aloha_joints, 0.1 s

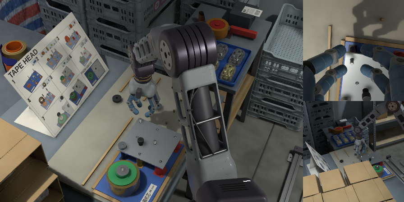R joints 41 27 108 0 45 129, 702 -344 136, 1 0 -100, -99 -17 -1, 22, tips 18 -19 147, 18 19 147, -18 19 146, -18 -19 147. Torso joints 334. Base. Camera 232 489 1169, 32 -61 -72, -89 -46 0
[0.718, 0.474, 1.879, 0.008, 0.785, 2.245, 0.17, 0.018, -0.019, 0.147, 0.018, 0.019, 0.147, -0.018, 0.019, 0.146, -0.018, -0.019, 0.147, 0.334, 0.000, 0.000, 0.000]

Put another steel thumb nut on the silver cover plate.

[0.801, 0.578, 1.742, -0.002, 0.813, 2.130, 0.17, 0.018, -0.019, 0.147, 0.018, 0.019, 0.147, -0.018, 0.019, 0.147, -0.018, -0.020, 0.147, 0.334, 0.000, 0.000, 0.000]
